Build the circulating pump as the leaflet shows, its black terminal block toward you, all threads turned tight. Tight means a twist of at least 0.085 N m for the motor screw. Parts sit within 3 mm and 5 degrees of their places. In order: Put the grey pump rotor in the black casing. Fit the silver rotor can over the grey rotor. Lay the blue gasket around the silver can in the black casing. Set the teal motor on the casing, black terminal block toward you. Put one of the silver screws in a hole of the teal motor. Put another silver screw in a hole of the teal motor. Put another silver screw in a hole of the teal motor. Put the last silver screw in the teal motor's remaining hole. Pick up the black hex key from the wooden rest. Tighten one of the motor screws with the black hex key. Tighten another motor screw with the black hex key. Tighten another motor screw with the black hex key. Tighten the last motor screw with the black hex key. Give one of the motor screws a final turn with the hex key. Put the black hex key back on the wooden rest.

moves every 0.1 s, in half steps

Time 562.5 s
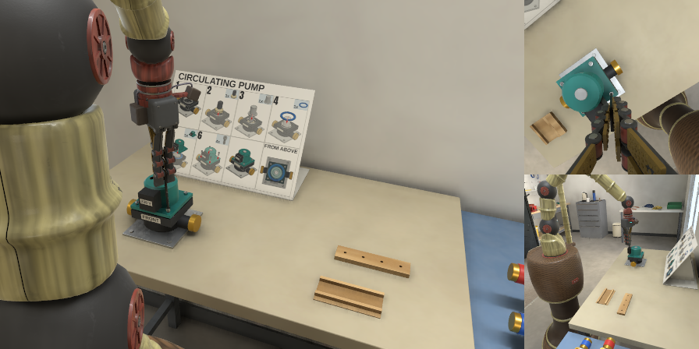C529 R452611442500600500561500421004e457477359

R498498502498596502500
R499498504498620502500
R499498504498622500500
R501498504500622500500
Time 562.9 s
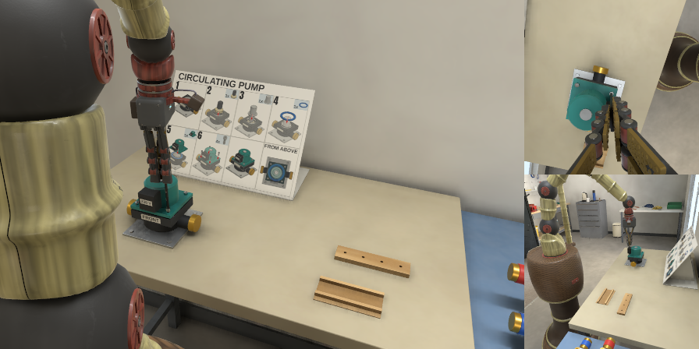C529 R452611443500600500494500400004e457477360

R502498502500622500500
R504498501500622502500
R506498501500622502500
R508498501498622502500
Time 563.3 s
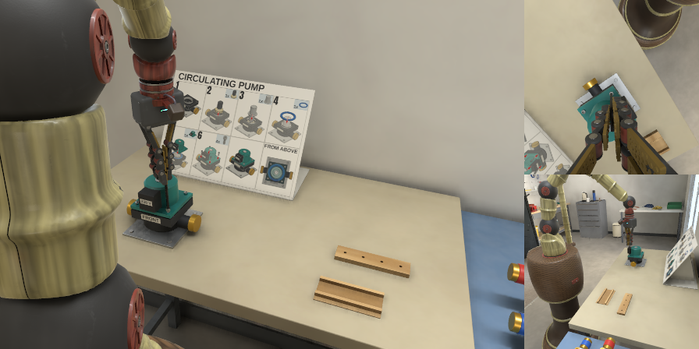C529 R452611445500600500415500447004e457478360

R508498499498622500500
R508498497498624500500
R507498495500622500500
R507498493500622500500
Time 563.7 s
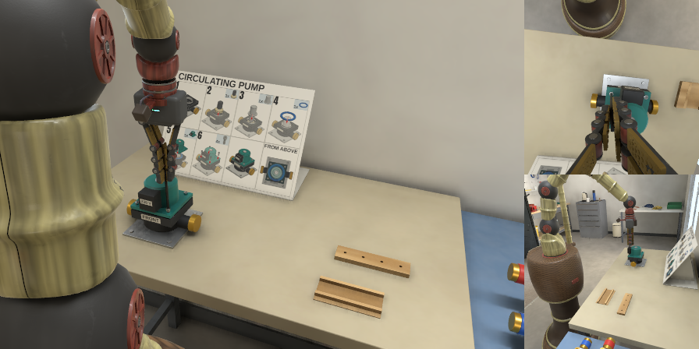C529 R454611445500600501404500529004e458478360

R507498493498622500500
R507498493498624502500
R505498491498622502500
R505498489498622502500
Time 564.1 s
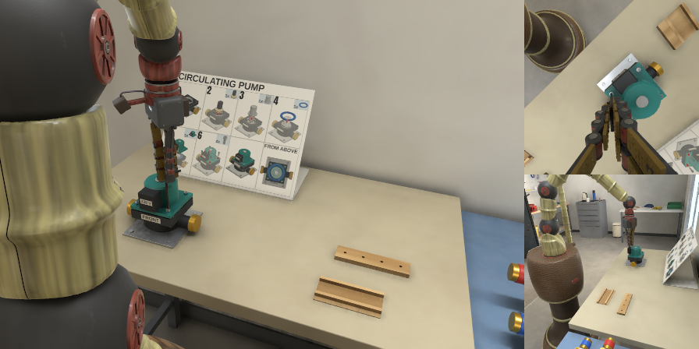C529 R455611444500600500459500591004e458477360

R502498488498622500500
R500498488498624500500
R498498488498622500500
R497498490498622502500
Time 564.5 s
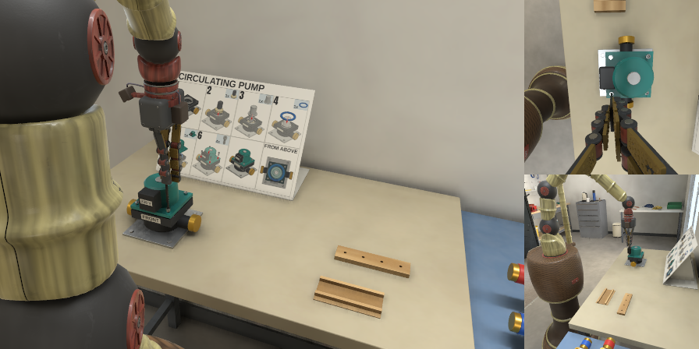C529 R455611443500600500532500595004e458477359

R497498490498622502500
R495498493498622502500
R495498493498614500500
R495498495500576500500
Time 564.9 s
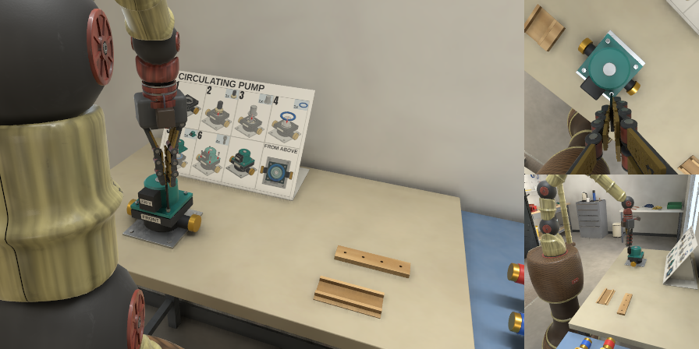C529 R454612442500600500592500540004e458477358

R497498496500532500500
hold
hold
R501490496500492500500
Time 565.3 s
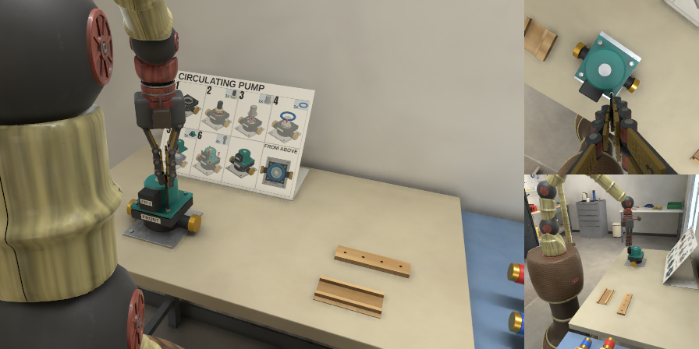C529 R454612442500600500596500527004e458477358

R501482496500478500500
R504482497500440500500
R506490501500402500500
R506496503500380500500
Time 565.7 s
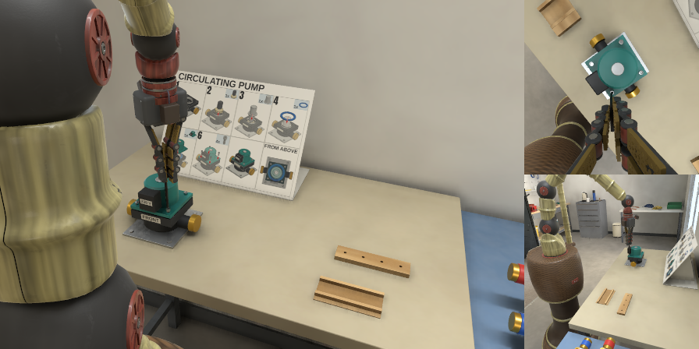C529 R455610442500600500573500569004e458476357

R505496505500376500500
R505496505502374500500
R503496504502374500500
R501496504502374500500
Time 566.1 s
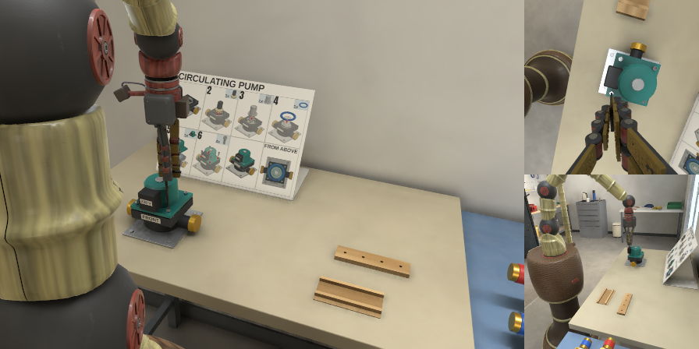C529 R455610443500600500494500600004e458477358

R499496504502376498500
R497496505502376498500
R496496503500374498500
R494496501500374500500
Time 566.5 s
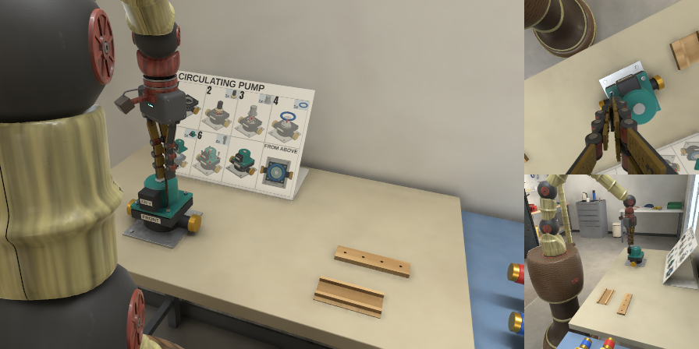C529 R454610445501600500420501560004e458477359

R494496501500374500500
R494496499502376500500
R494496497502374500500
R493496495500374500500
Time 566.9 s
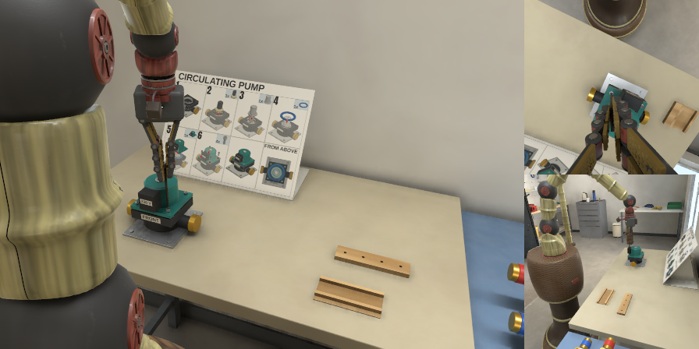C529 R453610445500600500403500477004e458477360

R493496495500374498500
R493496493502376498500
R495498491502376500500
R496496488500374500500
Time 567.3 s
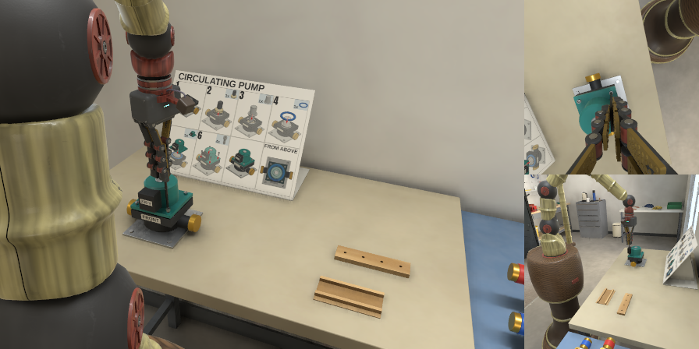C529 R452610444500600500445500416004e457477359

R499496490500374500500
R501496490502374500500
R503498490502374500500
R505498489502374500500
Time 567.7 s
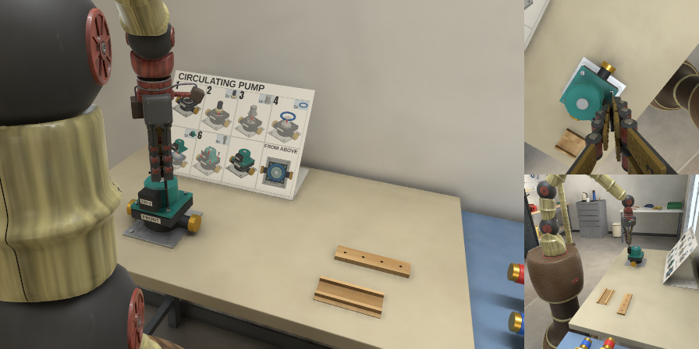C529 R452610442500600500540500408004e457477358

R505500491500384498500
R503500494500424498500
R501502496500468500500
R499504496
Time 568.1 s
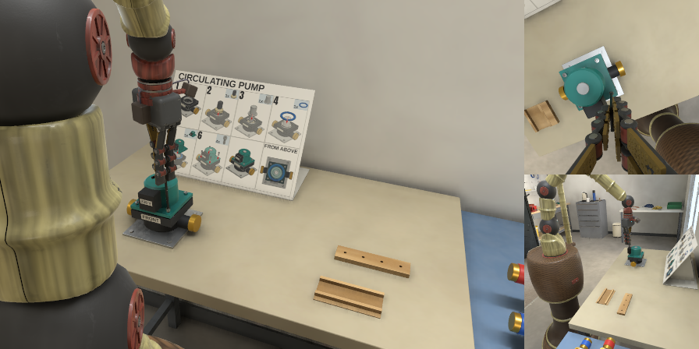C529 R452611442500600500576500435004e457477358

R499506496
hold
hold
hold
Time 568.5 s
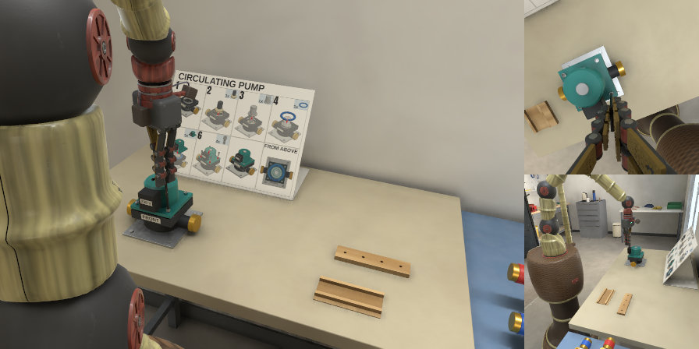C529 R452612442500600500576500434004e457477358

R498498498500548500500
R498498500500598502500
R496498503500624502500
R499498504498626502500
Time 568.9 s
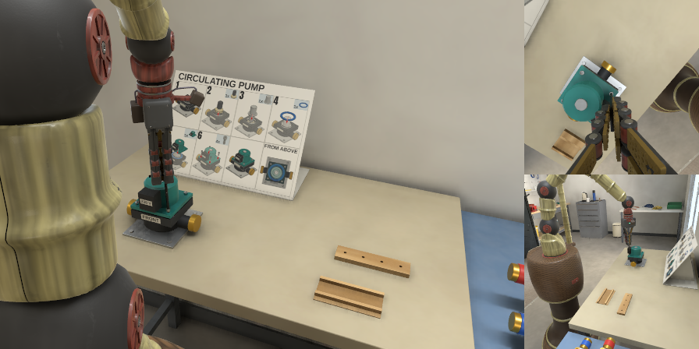C529 R452612443500600501521501402004e457477359

R501498506498626502500
R503498506498626502500
R505498503500626500500
R504498501500628500500
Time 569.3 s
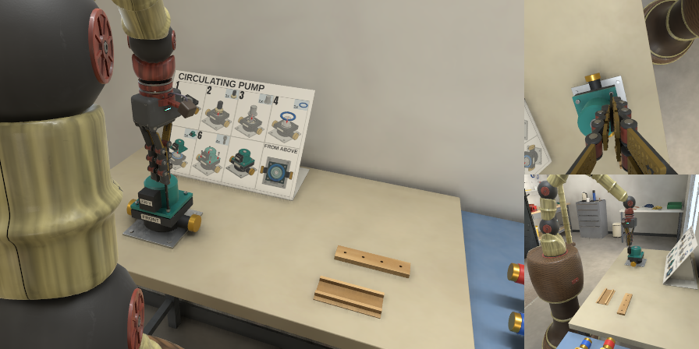C529 R452612444500600500447500415004e457478360

R506498501500628500500
R508498501500628502500
R508498499498626502500
R510498497498626500500
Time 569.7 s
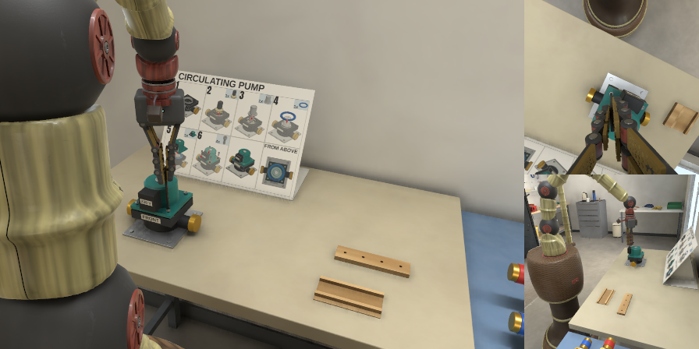C529 R453612445500600500400500498004e458478361

R507498495498626500500
R507498493500628500500
R507498491500628500500
R507498489498626502500
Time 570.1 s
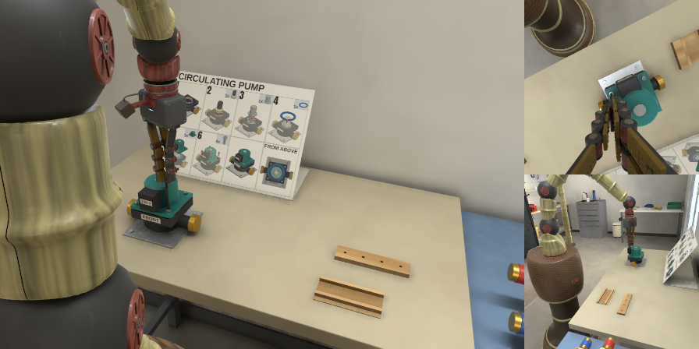C529 R455612444500600501435500576004e458478360

R505498489498626502500
R503498490498626502500
R501498490498628500500
R498498488498628500500
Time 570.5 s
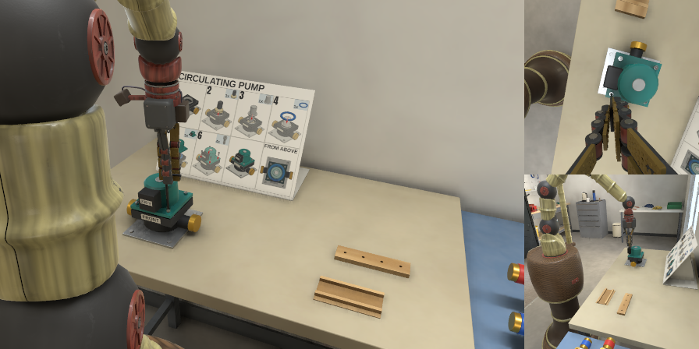C529 R455612443500600500518500598004e458477359

R498498488498626500500
R497498490498626502500
R495498491498626502500
R495498493498620502500
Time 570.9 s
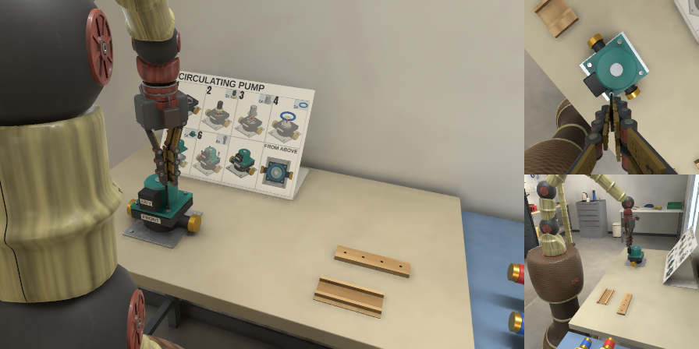C529 R454612442500600500581500559004e458477358

R495498495500578500500
R499498496500532500500
hold
hold
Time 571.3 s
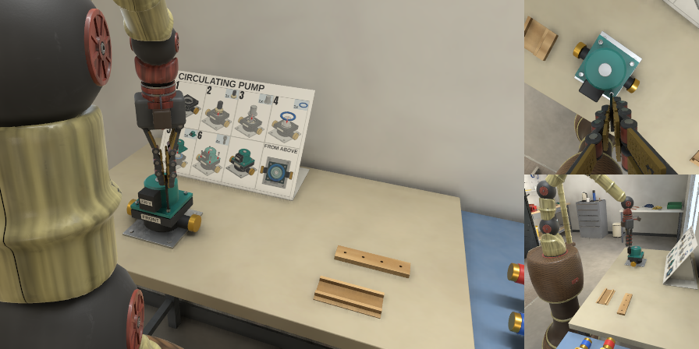C529 R454612441500600500596500527004e458477358

R501490496498492500500
R502482498500478500500
R504482497500440500500
R504488499500402500500
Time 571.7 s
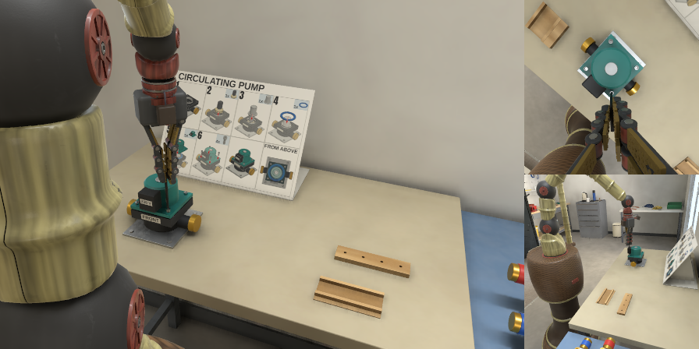C529 R454610441500600500585500553004e458476357

R506496503500380500500
R505496505502376498500
R505498505502374498500
R503496504502374500500
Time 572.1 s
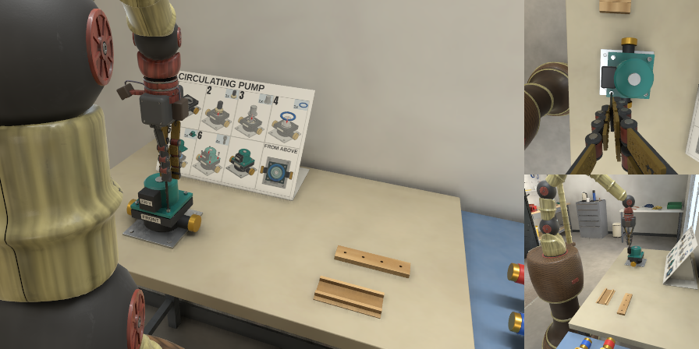C529 R455610443500600500515500599004e458477358

R501496504500374500500
R499496504500376500500
R497496505500376498500
R494496503502374500500
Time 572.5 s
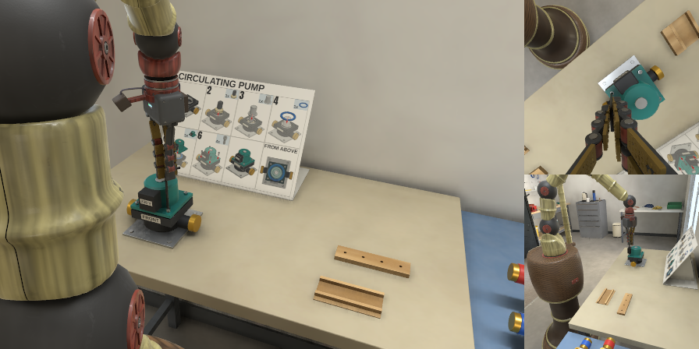C529 R455610444500600499443501582004e458477359

R494496501502374500500
R494496499502374500500
R494496499500376500500
R494496499500376500500
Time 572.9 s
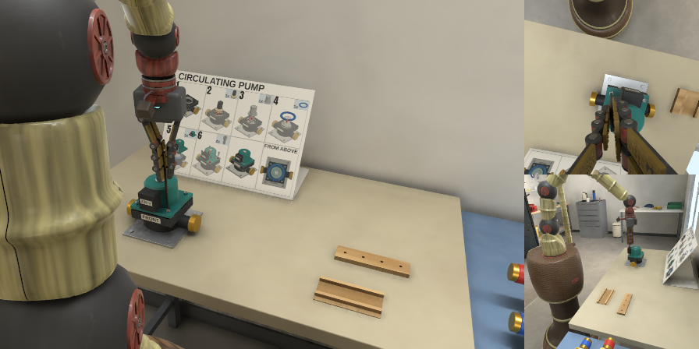C529 R453610445500600500400500498004e458478360

R494496497502374500500
R493496493502374500500
R495496491502374498500
R495496491502374498500
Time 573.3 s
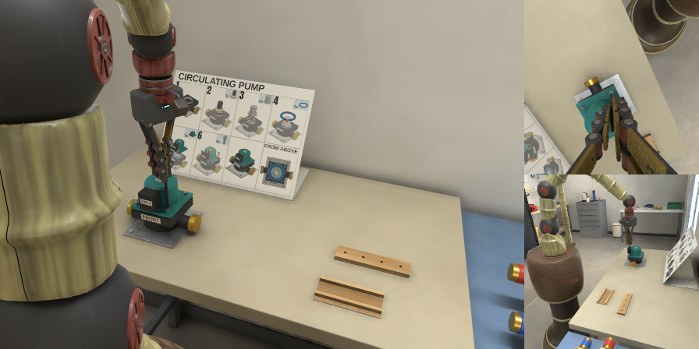C529 R452610444500600500437500422004e457477359

R497498490500374500500
R499498490500376500500
R501498490500376500500
R503496490502374500500
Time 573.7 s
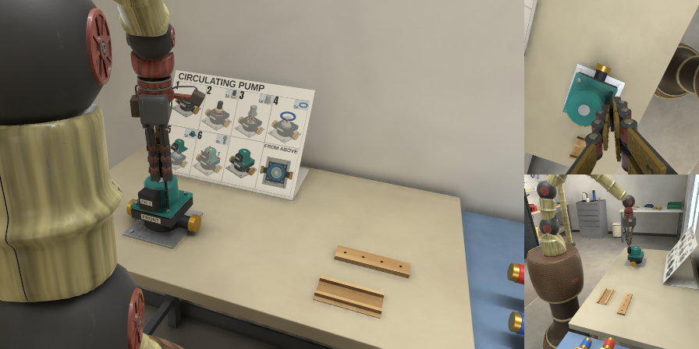C529 R452610443500600500508500400004e457477358

R503496490502374500500
R505498491502382500500
R503500494502424498500
R501502496500468500500
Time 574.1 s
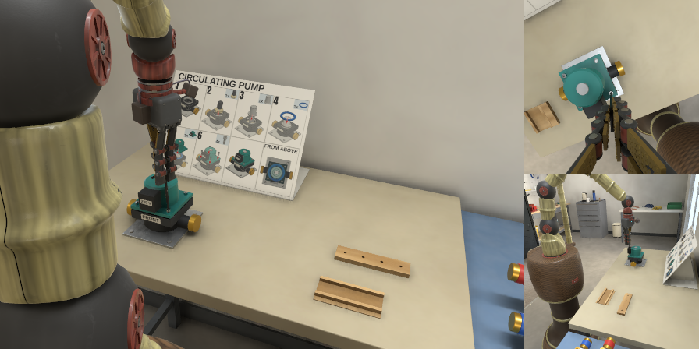C529 R452611442500600500576500434004e457477358

R500504498500494500500
R502506498
hold
hold
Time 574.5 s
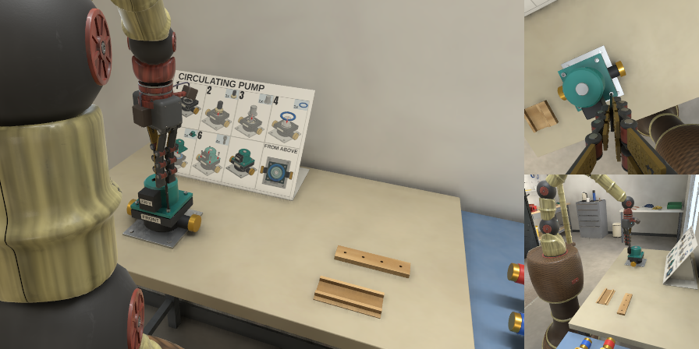C529 R452612442500600500576500435004e457477358

hold
hold
R498498498500548500500
R496498501500598500500
R496498503500624500500
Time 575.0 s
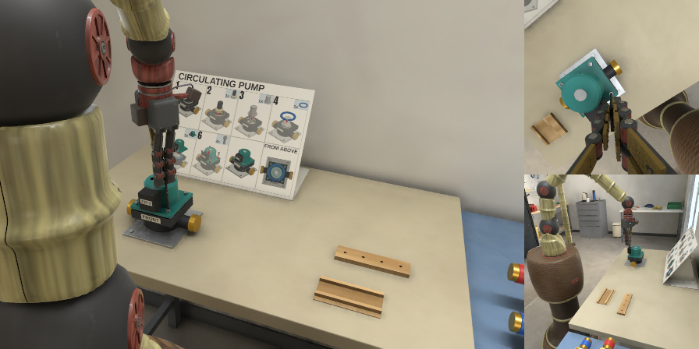C529 R452612442500600500552500415004e457477359

R499498504500626502500
R501498506498628502500
R503498506498628502500
R505498503500628500500
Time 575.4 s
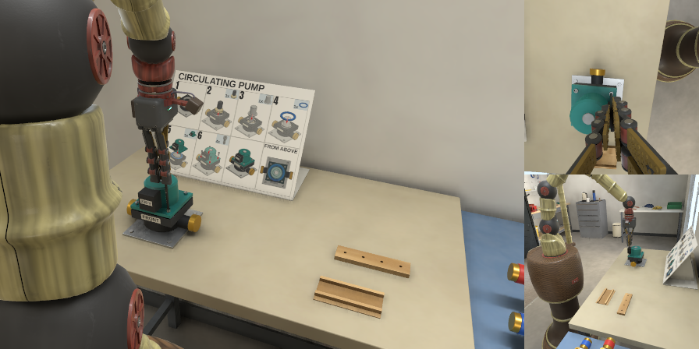C529 R452612444500600500467499406004e457478360

R504498501500626500500
R506498501500626500500
R508498499500628500500
R508498499500628500500
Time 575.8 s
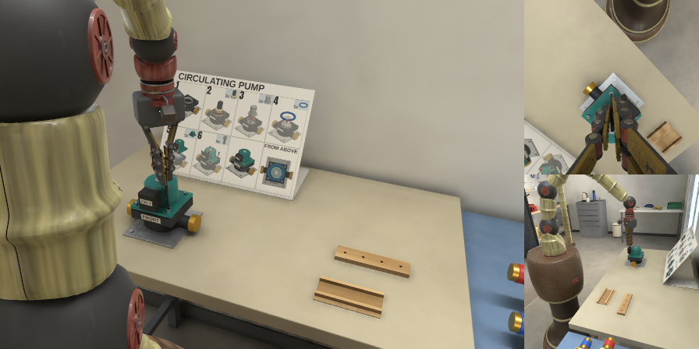C529 R453612445500600500406500465004e457478360

R510498497500626500500
R509498495498626500500
R509498493498628502500
R507498491498628500500
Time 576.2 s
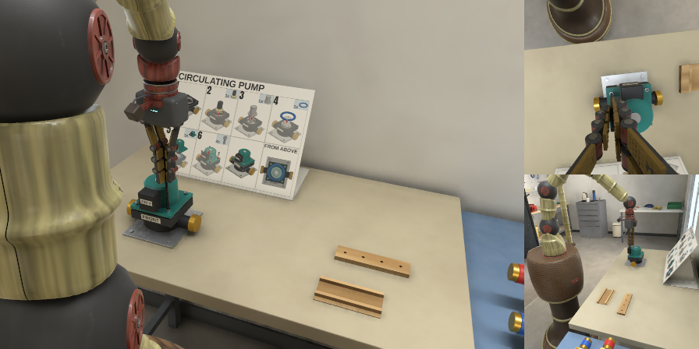C529 R454612445500600500414500551004e458478360

R505498489498628500500
R505498489498626500500
R503498490498626500500
R501498490498628502500
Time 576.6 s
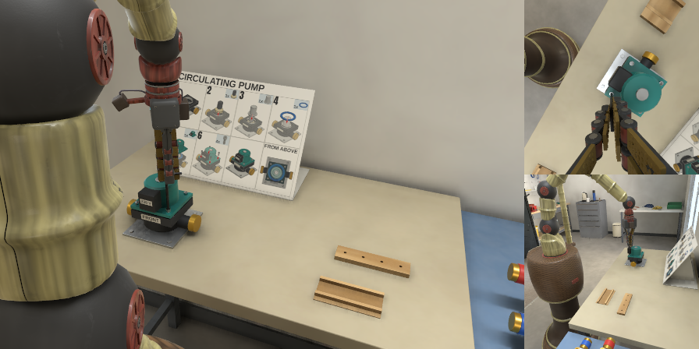C529 R455612443500600500484500599004e458478359

R498498488498628500500
R498498488498628502500
R497498490498626502500
R495498491498626502500
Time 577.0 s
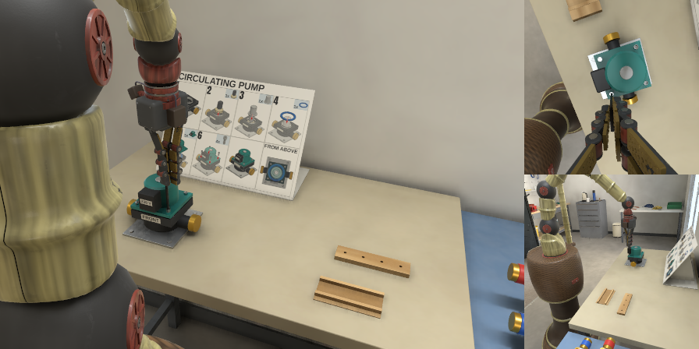C529 R455612442500600500567500574004e458477358

R493498493498618500500
R495496495498578500500
R499496496500534500500
hold
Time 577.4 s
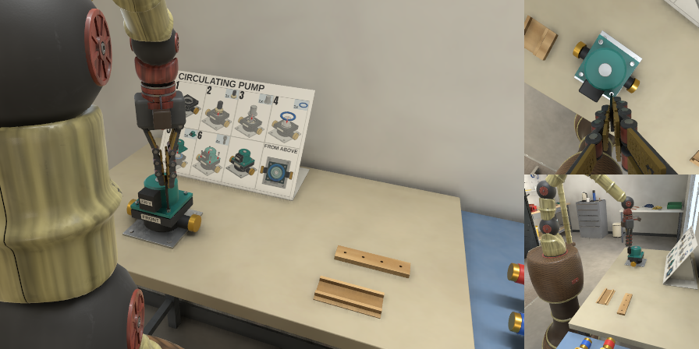C529 R454612442500600500596500528004e458477358

hold
hold
R501490496498492500500
R502482498500478500500
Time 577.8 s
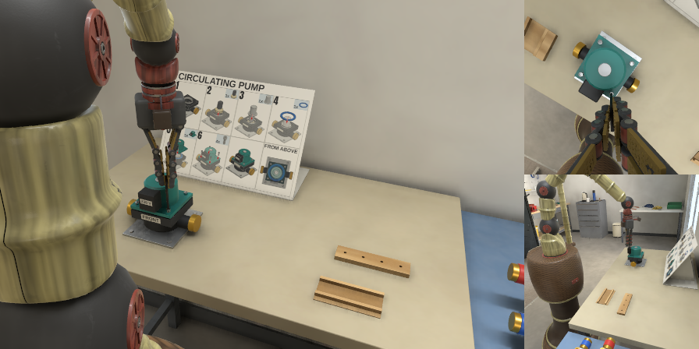C529 R454612441500600500596500528004e458477358

R504484497500440500500
R506490499500402500500
R506496501500380498500
R505496505502376500500
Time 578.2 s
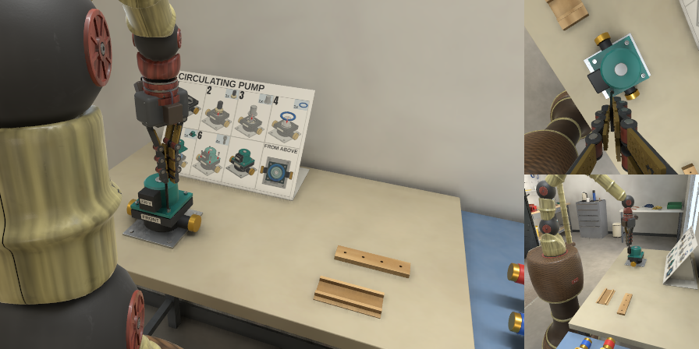C529 R455610442500600499565500576004e458477358

R503496506502374500500
R503496506502374500500
R501496504502374498500
R499496504500376498500
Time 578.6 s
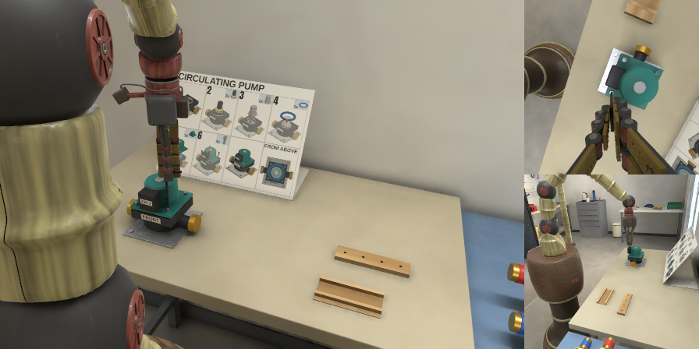C529 R455610443500600500483500599004e458477359

R496496503500376500500
R494498503500374500500
R494498501502374500500
R494496501502374500500
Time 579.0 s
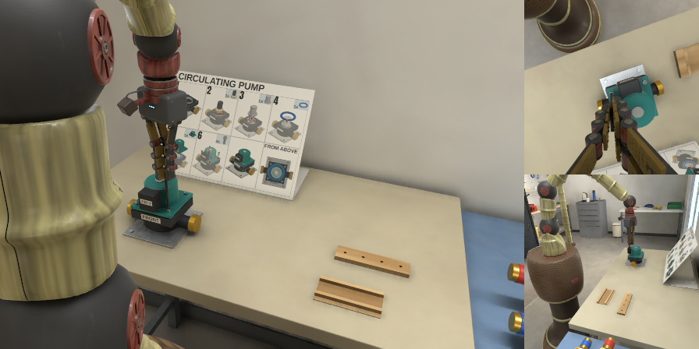C529 R454610445500600500414500551004e458478360

R494496499502376500500
R494496497500376498500
R493496495500374498500
R493496495500374500500
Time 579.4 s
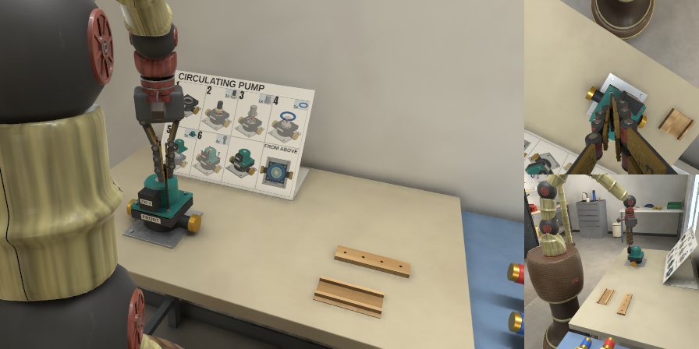C529 R453610445500600500403500477004e457478360

R495496493502374500500
R495496491502374500500
R497496490502374500500
R499498490500376500500
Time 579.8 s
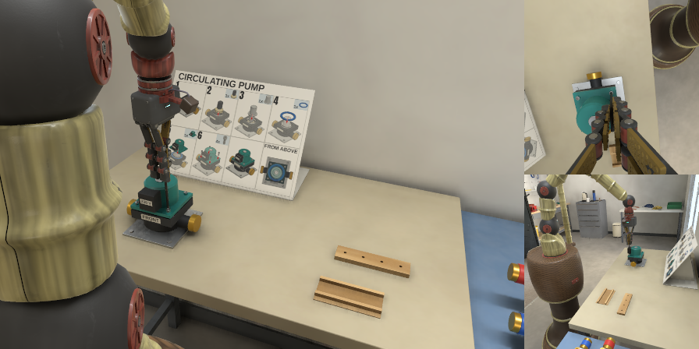C529 R452610444500600500465500406004e457477359

R501498490500376500500
R503496490502374498500
R503496490502374498500
R503498490502382500500
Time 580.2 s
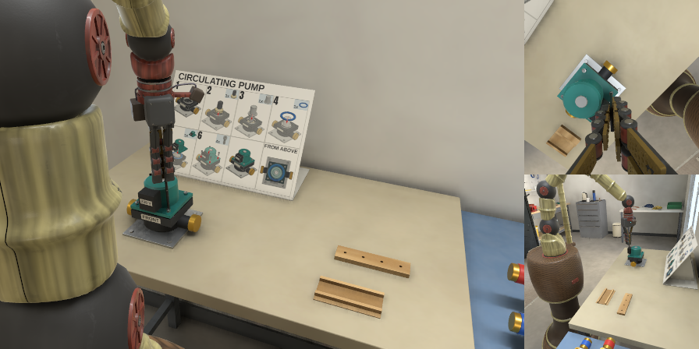C529 R452610442500600500549500413004e457477358

R503500494500424500500
R504502497500468500500
R502504498
R500506498
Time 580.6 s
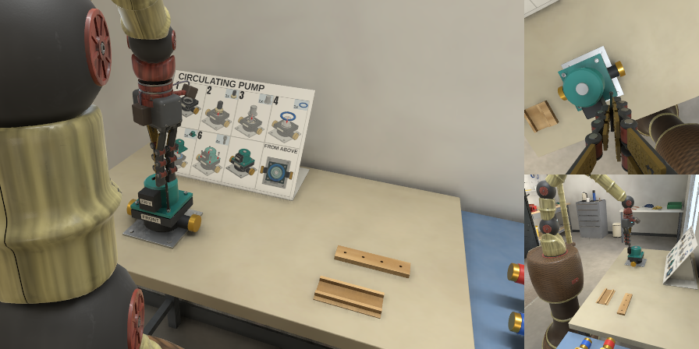C529 R452611442500600500576500435004e457477358

hold
hold
hold
hold
R498498498500548500500
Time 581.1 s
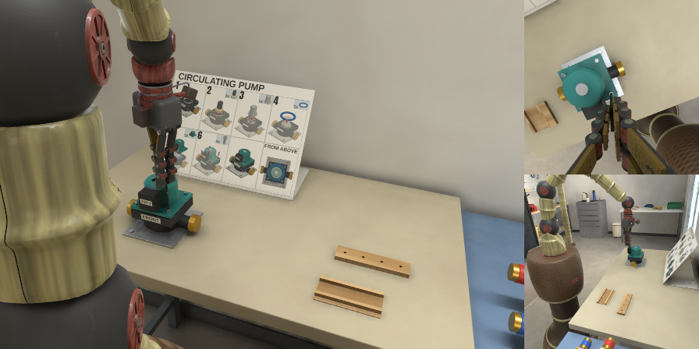C529 R452612442500600500575500433004e457478359

R496498501500598500500
R496498503500624500500
R499498504500626502500
R503498504500628502500
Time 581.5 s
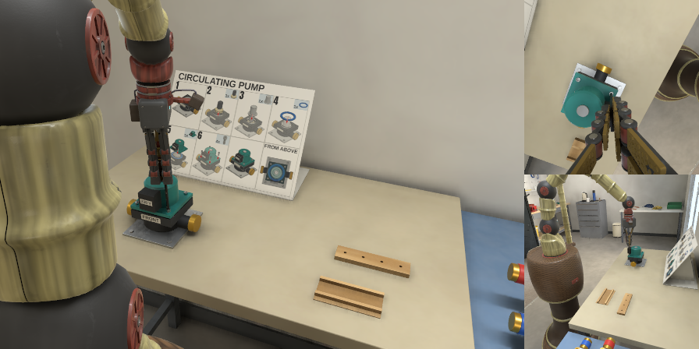C529 R452612443501600500511500401004e457478359

R503498504500628502500
R505498503500626500500
R505498503500626500500
R506498501500626500500
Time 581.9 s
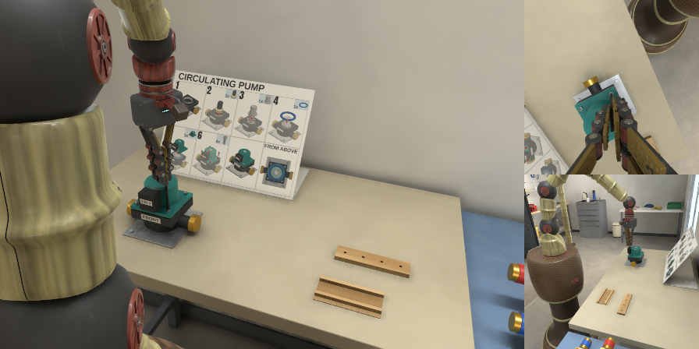C529 R452612445500600500422500437004e457478360

R508498501500628500500
R510498499500628500500
R510498497500626500500
R509498495500626500500
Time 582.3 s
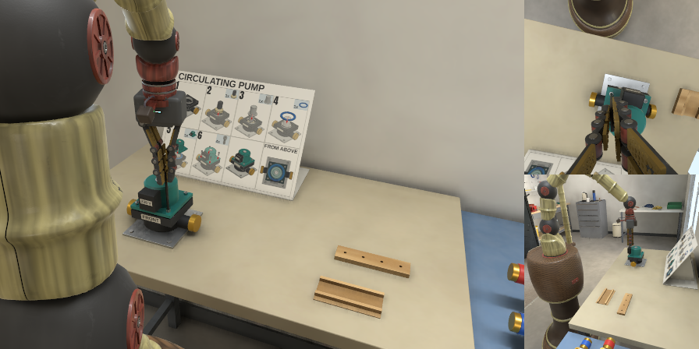C529 R454612445500600500402500520004e458479360

R507498493498626500500
R507498491498628500500
R507498491498628500500
R505498489500626502500
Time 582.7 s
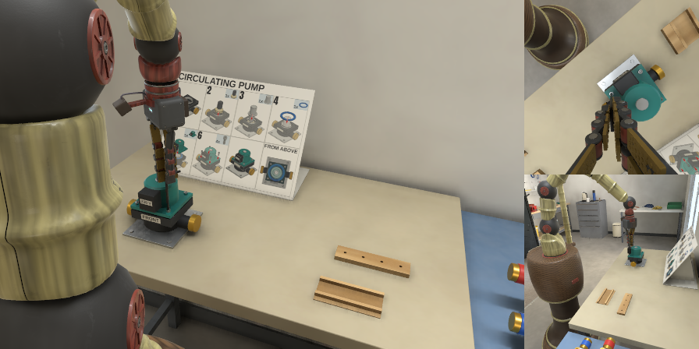C529 R455612444500600500444500583004e458478360

R502498488500626500500
R500498488500626500500
R501498490498628500500
R499498490498628502500
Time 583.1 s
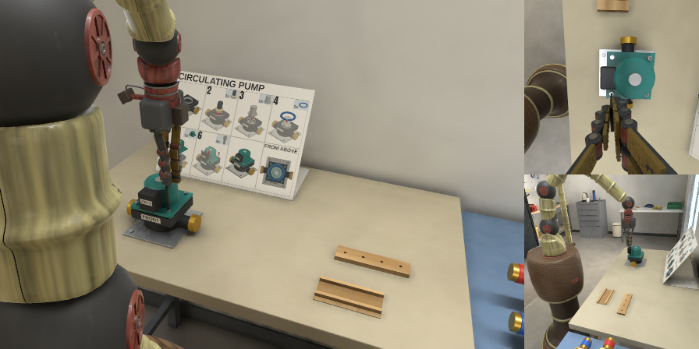C529 R455612442500600500539500592004e458478359

R497498490498628502500
R495498491498626500500
R495498493498618500500
R497498494500578500500
